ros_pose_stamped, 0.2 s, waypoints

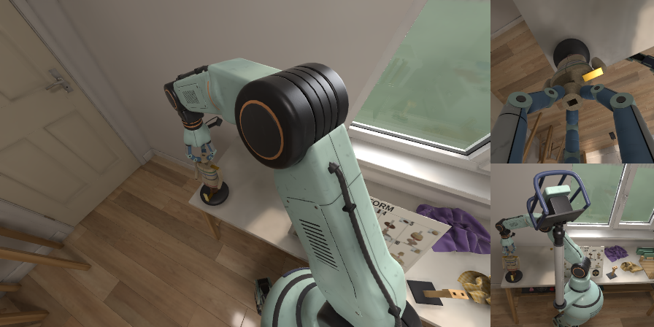R 479 318 301, 0 -2 -100, -100 -5 0, 25, tips 0 -20 146, 17 10 147, -19 11 146. Base. Camera 45 202 790, 61 -6 -79, -10 -99 0
pose: {position: {x: 0.4791, y: 0.3184, z: 0.3009}, orientation: {x: 0.726, y: -0.688, z: 0.007, w: 0.006}}
gripper: {position: 0.0254}
thumb: {thumb_x: 0.0000, thumb_y: -0.0201, thumb_z: 0.1465}
index: {index_x: 0.0174, index_y: 0.0104, index_z: 0.1466}
middle: {middle_x: -0.0188, middle_y: 0.0108, middle_z: 0.1461}
base: {forward: 0.0000, left: 0.0000, turn_left: 0.000}

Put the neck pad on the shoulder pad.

pose: {position: {x: 0.4791, y: 0.3184, z: 0.2959}, orientation: {x: 0.726, y: -0.688, z: 0.007, w: 0.005}}
gripper: {position: 0.0101}
thumb: {thumb_x: 0.0000, thumb_y: -0.0123, thumb_z: 0.1434}
index: {index_x: 0.0082, index_y: 0.0043, index_z: 0.1424}
middle: {middle_x: -0.0091, middle_y: 0.0058, middle_z: 0.1420}
base: {forward: -0.0002, left: 0.0000, turn_left: 0.000}
